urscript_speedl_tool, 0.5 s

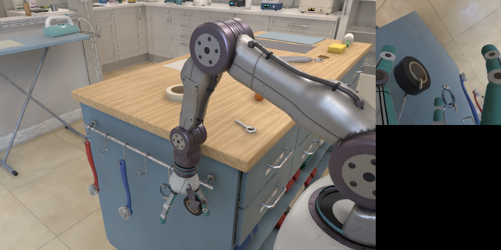R -18 555 581, -8 99 7, -96 -9 25, 119, tips 0 -67 124, 59 34 123, -58 33 124. Camera 1303, 0 47 88, 100 1 0

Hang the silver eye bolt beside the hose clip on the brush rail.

speedl(in_tool([0.021, 0.009, -0.047, 0.00, 0.00, -0.03]), a=5)
rq_move(42)
set_thumb([0.000, 0.024, 0.001])
set_index([-0.021, -0.010, 0.000])
set_middle([0.022, -0.013, 0.001])
